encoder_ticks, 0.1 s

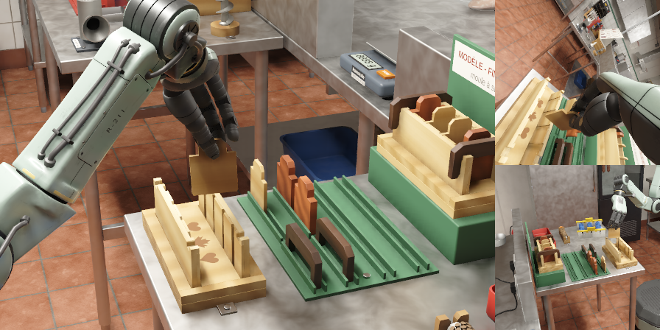R joints -16 13 120 24 -96 -57, 555 227 195, 35 -5 -93, 21 98 2, 1, tips 19 45 149, 27 64 151, 5 66 150, -16 58 145. Torso joints 765. Base. Camera 237 -780 694, 31 84 -45, 94 -35 0
1861,2198,3418,2326,952,1395,1,19,45,149,27,64,151,5,66,150,-16,58,145,765,0,0,2048

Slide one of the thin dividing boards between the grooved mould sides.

1902,2196,3404,2433,899,1279,0,21,60,143,27,53,147,6,61,148,-16,58,145,765,0,0,2048
